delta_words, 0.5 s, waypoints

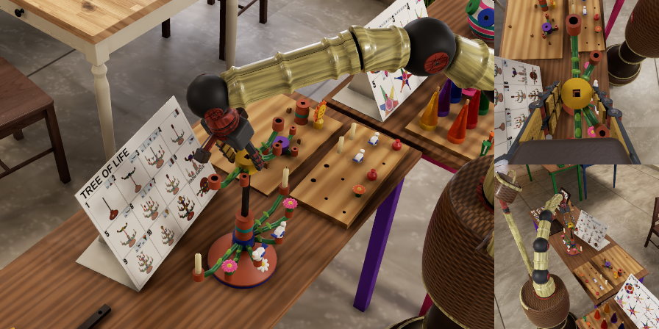R 37 1020 1096, 28 88 37, 81 -1 -59, 52. Base. Camera 1387, 3 69 72, 100 -4 0

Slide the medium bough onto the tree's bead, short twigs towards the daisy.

R down 11 away 1 tipaway 0 close 9 B500500500
